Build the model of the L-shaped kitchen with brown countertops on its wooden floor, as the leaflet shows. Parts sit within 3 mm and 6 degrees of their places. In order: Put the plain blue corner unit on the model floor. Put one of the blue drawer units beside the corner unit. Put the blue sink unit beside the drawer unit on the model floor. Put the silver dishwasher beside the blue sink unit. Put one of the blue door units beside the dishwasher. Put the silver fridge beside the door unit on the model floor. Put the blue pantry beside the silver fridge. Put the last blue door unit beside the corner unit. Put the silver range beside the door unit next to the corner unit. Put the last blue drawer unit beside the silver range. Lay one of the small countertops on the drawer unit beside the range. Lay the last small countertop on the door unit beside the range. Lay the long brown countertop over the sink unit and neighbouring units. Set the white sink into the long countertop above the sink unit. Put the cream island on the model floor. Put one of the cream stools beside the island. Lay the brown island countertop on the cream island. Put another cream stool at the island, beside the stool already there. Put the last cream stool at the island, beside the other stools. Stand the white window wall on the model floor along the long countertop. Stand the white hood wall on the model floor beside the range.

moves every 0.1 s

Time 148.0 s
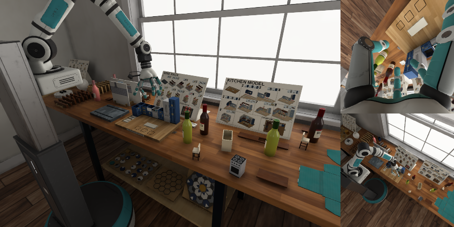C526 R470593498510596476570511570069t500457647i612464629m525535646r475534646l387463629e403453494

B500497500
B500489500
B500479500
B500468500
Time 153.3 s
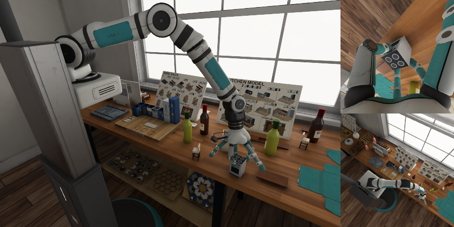C526 R568638403510596476570511570053t500466647i612464629m521529646r480528647l387463629e496500424

R499499500t500505500m497497500r503496500
Rt500504498i500500501m500499499r501498499
Rt500510496i498501502m499496498r502495497l503501502
Rt500514494i494502505m496492497r505491496l506502505
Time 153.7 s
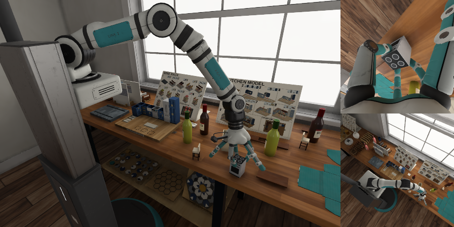C526 R568638403510596476570511570050t500467646i611464630m519528646r481527646l390464632e496500424

Ri494502505m496491496l508502507
Rt500514495i494502505m495490496r505489496l506502504
R499497500i494502505l503501502
R499490500i494502504m496491497l503501502
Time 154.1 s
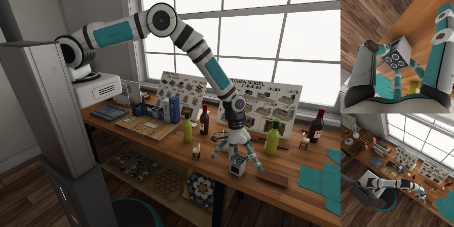C526 R568638403510596476570511570049t500468646i604467637m519527646r482527646l399467639e496500424

R499480500i494502504r504489496l506502504
R498470500i493502504
R499461500i493502504m497490496
R499451499i493502504l503501502
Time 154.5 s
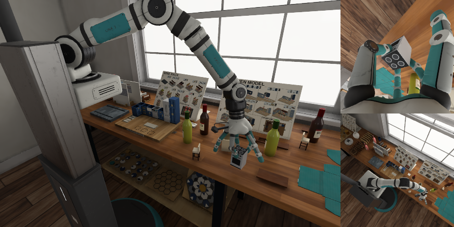C526 R568624403510596476570510570049t500468647i596469641m519527646r482527646l404469642e493491425

R499442499
R499435500i495502503m497490497r503489496
R498432500
R496430502500499500500
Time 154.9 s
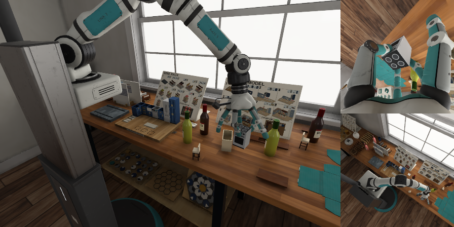C526 R568597403510596476570510570049t500468647i590471645m519527646r482526646l406469643e484473425

R491434507501496501500
R478451523501492502500
R464471539501489502500
R456488548501486503500
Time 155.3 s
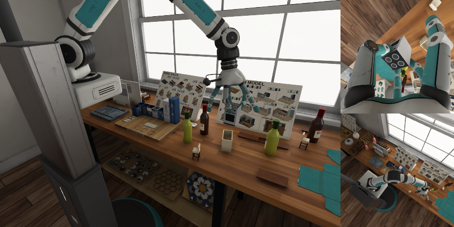C526 R557579415512597478560510579049t500468647i590471645m519527646r482526646l406469643e471457430

R453497550502484503500
R452501551502483503500i499500500m498490496r502488496l499500499
R452501551502482502500
R452501551502481502500l500500499
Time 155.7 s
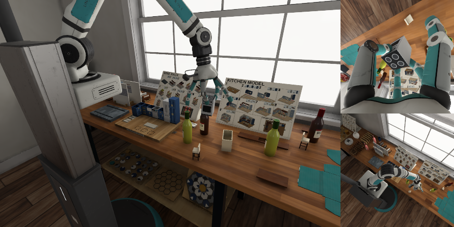C526 R537579437514598484538510592049t500467647i589471645m519527646r481526646l405469643e459447438

R452501551502481502500t500514494l502501501
R452501551502481502500m499490497l504501502
R452502551502481502500
R451502550502480501500
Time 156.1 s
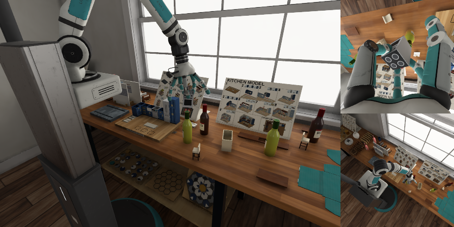C526 R517580459516598489510509599049t500467647i589471645m519527646r481526646l409470644e447441444

R450501549502480501500l502501501
R450501548502481501500
R450501548502481500500
R449501547502481500500
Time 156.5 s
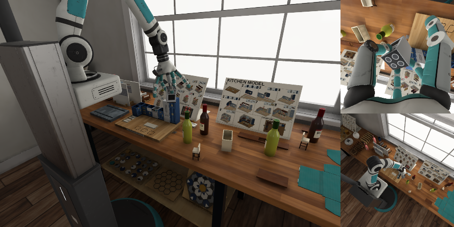C526 R496580481518598496482508598049t500467647i589471645m519527646r481526646l410471645e435438448

R448501546502481500500
R447501545502482500500
R446502545502482500500
R445502543501482499500m499490497r501488496l501500500
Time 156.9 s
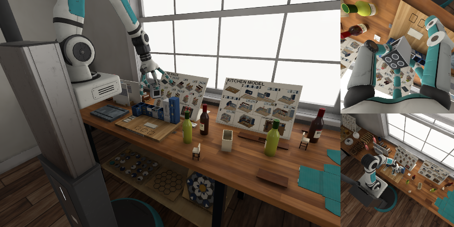C526 R474581500520598502456507590049t500467647i589471645m519527646r481526646l410471645e426436452

R445501542501482499500
R444501541501483499500
R444502541501483499500
R443502540501484499500
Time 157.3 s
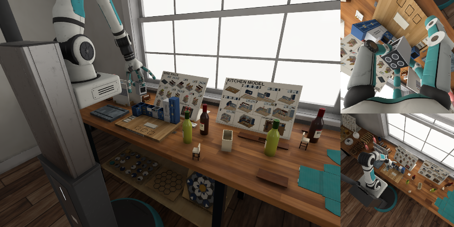C526 R450582518522597507435509576049t500467647i589471645m519527646r481526646l411471645e419437458

R443502540501485499500
R444508539501485499500m500489497
R449518536501486498500
R465538525501490499500
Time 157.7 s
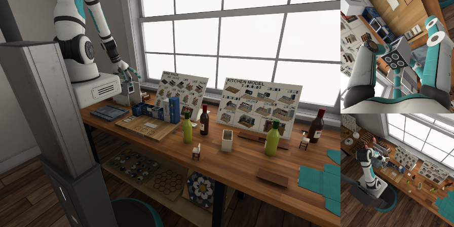C526 R428587534524596512422512561049t500467647i589471645m519526646r481526646l411471645e412440469

R482556513501494500500
R494563504
R499561500
R500555499
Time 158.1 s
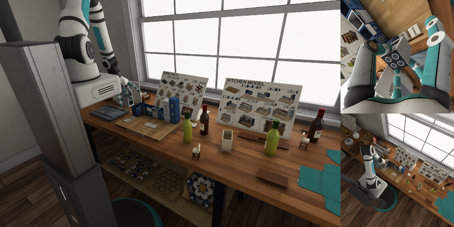C526 R425613536523596513420512558049t500467647i589471645m519526646r481526646l411471645e410455491

R500549499
R499540499
R500530499
R500517499t500515494m501490498r500488497
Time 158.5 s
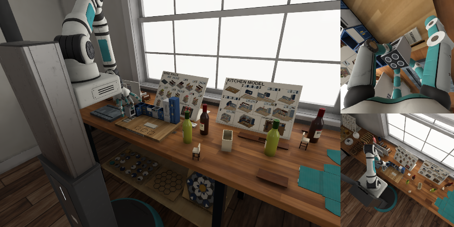C526 R425629537523596513420511559049t500467647i589471645m519526646r481526646l411471645e410468504

R501506499500500500500
R500501498
hold
hold
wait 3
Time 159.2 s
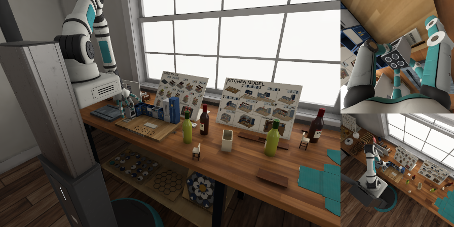C526 R425630537523596513420511559049t500467647i589471645m520526646r481526647l411471645e410470505

R502499498
hold
hold
hold
R500500499
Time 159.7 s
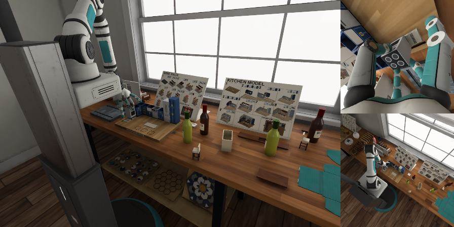C526 R425630536523596513420511559049t500467647i589471645m520526646r481526647l411471645e411470505

R502501500
R503502502
R503503502
R502504502
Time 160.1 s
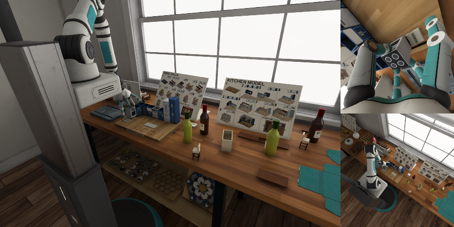C526 R426631538523596513420511559049t500467647i589471645m520526646r481526647l411471645e411471506

R502504501
R502504500
R501504500
R500504499
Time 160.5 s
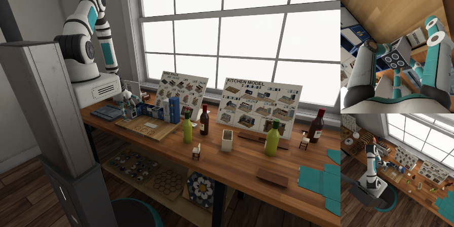C526 R426633539523596513420511559049t500467647i589471645m520526646r481526647l411471645e412473507

R500504498
R501502498
hold
hold
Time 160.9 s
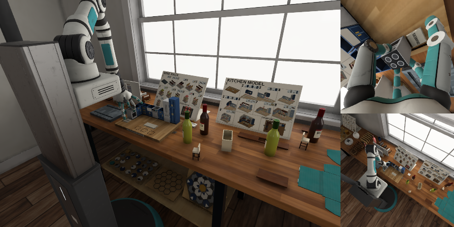C526 R426634539523596513420511559049t500467647i589471645m519526646r481525646l411471645e412474508

R500499499
hold
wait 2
Rt500514494m500491497r501490496
Rt500507498m501495499r500495499
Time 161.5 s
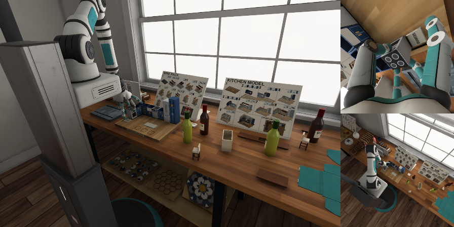C526 R426634539523596513420511559049t500467647i589471645m519526646r481526646l411471645e412474508

Rt500499500m500500501r500500501
Rm500501500r499500500
Rm501501500r499501500
R501500498t500500499
Rt500499500i502499499m502501500r498502500l498499499
Rt500495500i504499498m504504500r496505500l496499498
Rt500496500i512496493m504505500l488496493
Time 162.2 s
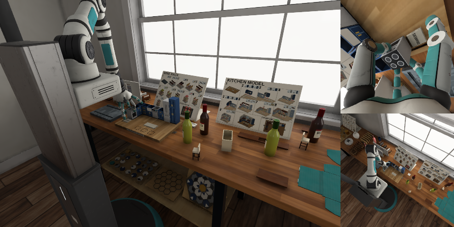C526 R426634539523596513420511559057t500463647i590471644m521529647r479529647l410471644e412474508

Ri513496492m502503500l487496492
Rt500501500i516495490m499500500r500501500l487496492
R500495499t500498500i512496492m501501500r499502500l490497493
R500488499i508497494m501501500l491497493
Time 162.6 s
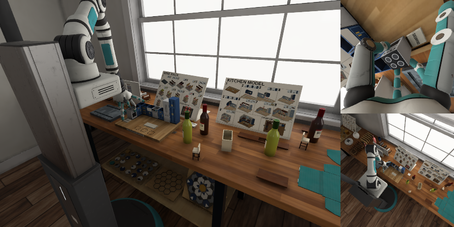C526 R426633539523596513420511559063t500461647i608465633m523532647r477532647l394466635e412474508

R500482498i504499496l493498494
R501479498t500501500r500499500
R502478497501502501500t500498500i502499498m502502500r498502500
R503477498501505501500i502499498
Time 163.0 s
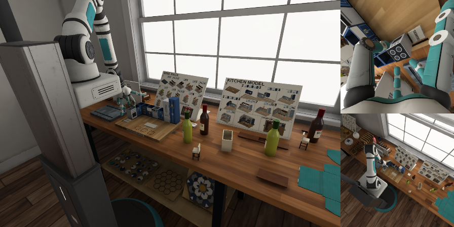C526 R427625538523596513420511560066t500459647i610465632m525533647r476533647l388464630e412466502

R506477497502509501500i504499496m501502500
R510476496504514502500t500499500i502499498
R519476492505523504500i503499497
R529476489507532505500
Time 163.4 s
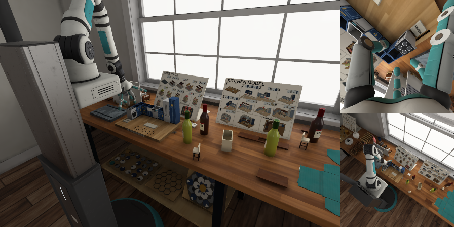C526 R431615537522597513435505576071t500457647i611464631m526535647r474535647l388464629e415458495

R536480487509537506500i502500498
R539484487509540506500
R539487486509542506500i502499498
R537487487509542506500
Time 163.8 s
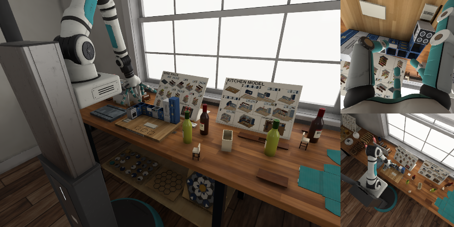C526 R447608532521597513489489599071t500457647i611464631m526535647r474535647l388464629e425452487

R536488487509541506500
R536488487509541506500i501500499
R536488487509542506500
R537487487509542506500
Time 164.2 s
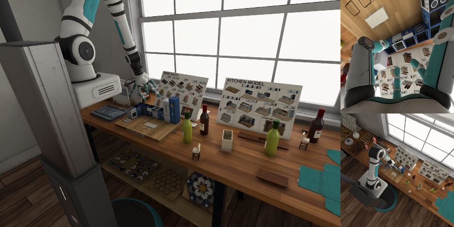C526 R463603526521597514550478584071t500457647i613463629m526535647r474535647l388464629e432449480

R538487487508542506500
R540486487508541506500
R540486486508539506500
R540487486507536505500
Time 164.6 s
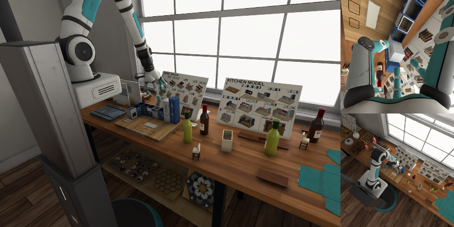C526 R479598521519597513590477536071t500457647i613463629m526535647r474535647l388464629e439447473

R535488488506528504500
R528490490504520503500
R517493493502512502500
hold
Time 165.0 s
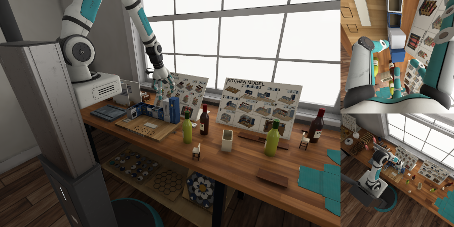C526 R491594517519597513598481504071t500457647i613463629m526535647r474535647l388464629e443447468

hold
hold
hold
hold
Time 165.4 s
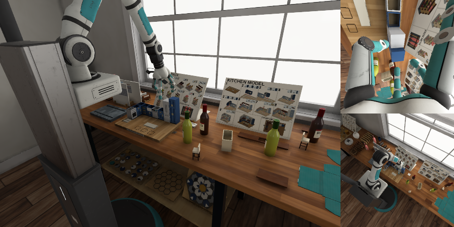C526 R491594517519597513598481503071t500457647i613463629m526535647r474535647l388464629e443447468

B500503500
B499507500
B499512500
B499517500
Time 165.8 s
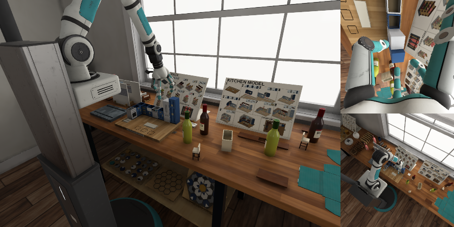C526 R489594518519597513598481504071t500457647i613463629m526535647r474535647l388464629e440447470

R499499499 B498522500
B497527500
B497531500
B497535500
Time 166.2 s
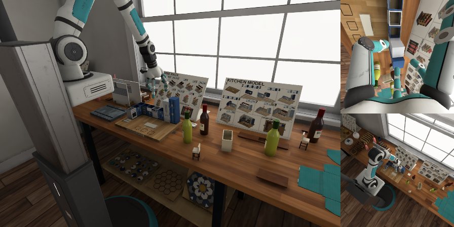C526 R480594524519597513598481504071t500457647i613463629m526535647r474535647l388464629e431447475

B497539500
B496543500
B496546500
B495550500
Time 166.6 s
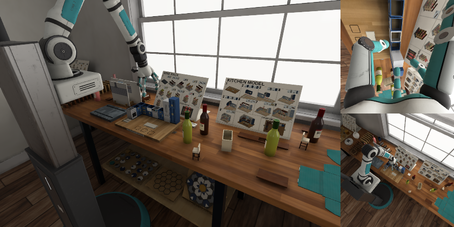C526 R464594533519597513598481504071t500457647i613463629m526535647r474535647l388464629e415447485

B495553500
B495556499
B495558499
B495561500
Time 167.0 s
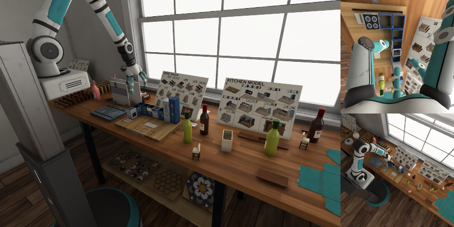C526 R444594545519597513598481503071t500457647i613463629m526535647r474535647l388464629e395447497

B494563500
B494564500
B494565500
B494566500
